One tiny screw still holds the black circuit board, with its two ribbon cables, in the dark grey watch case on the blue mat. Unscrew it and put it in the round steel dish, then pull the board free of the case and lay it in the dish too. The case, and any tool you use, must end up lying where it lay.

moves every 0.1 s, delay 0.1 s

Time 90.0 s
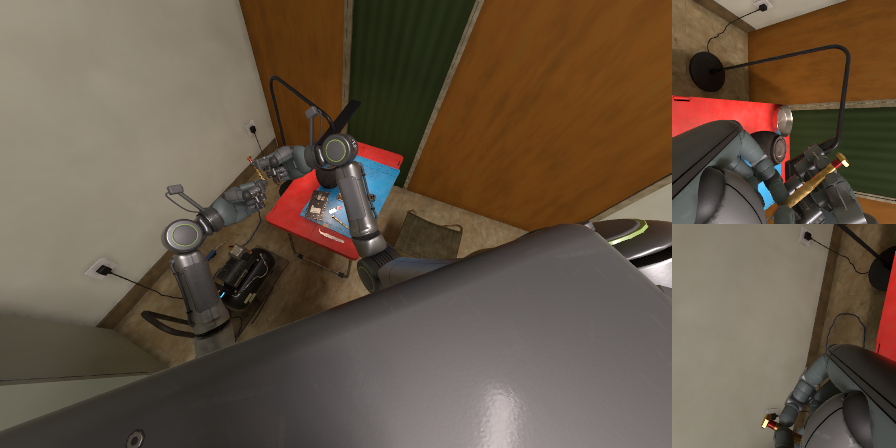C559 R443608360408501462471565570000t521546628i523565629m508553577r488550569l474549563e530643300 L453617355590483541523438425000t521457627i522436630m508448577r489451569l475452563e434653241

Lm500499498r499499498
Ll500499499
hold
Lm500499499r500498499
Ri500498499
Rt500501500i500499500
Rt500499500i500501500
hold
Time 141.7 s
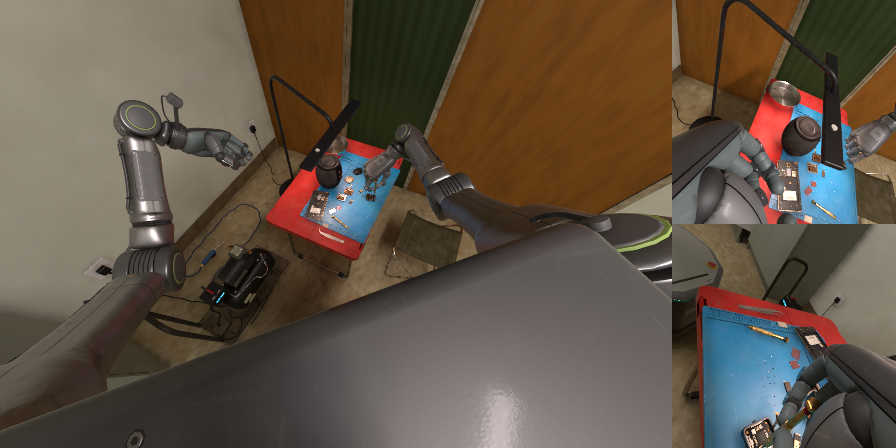C559 R541686406501600501409501459000t522543627i524565630m508554574r488551567l474550560e575617341 L436616370574559469492462408010t521464628i521424630m507448588r488452579l475453571e399618290

hold
hold
R500500498
R500499498
R500497498
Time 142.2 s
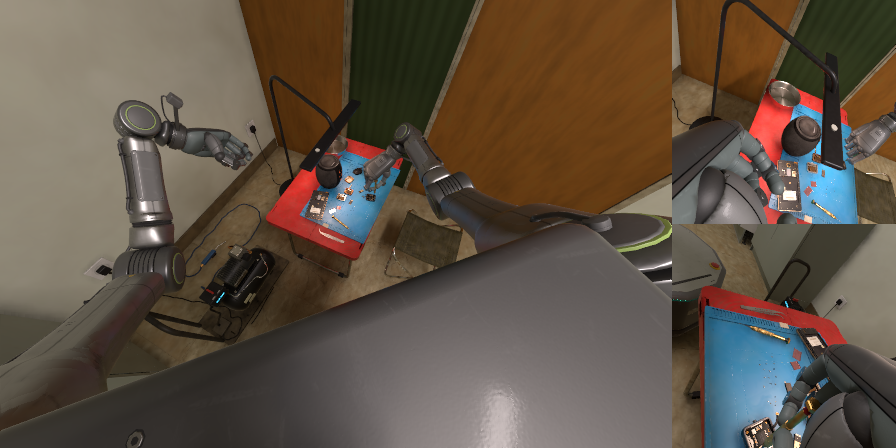C559 R540686406500600501409501458000t522543627i524565630m508554574r488551567l474550560e575617341 L436616371574559469492462408010t521464628i521424630m507448588r488452579l475453571e399618290

R500494499500501500500
R500490499500508500500
R501486499500517500500
R501487499500528500500
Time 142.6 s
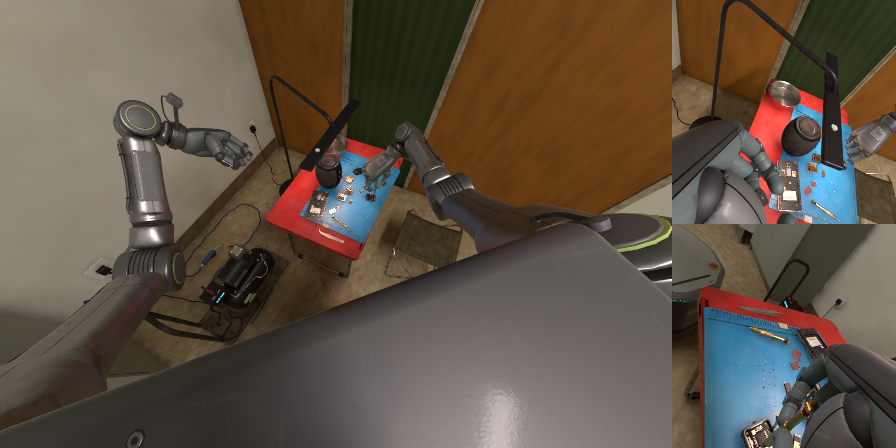C559 R540685406501600501408501462000t522543628i524565630m508554574r488551567l474550560e577619339 L436616370574559469492462408010t521464628i521424630m507448588r488452579l475453571e399618289

R502492499500537501500
R501496499500545501500
R502498499500550501500
R502498499500552501500
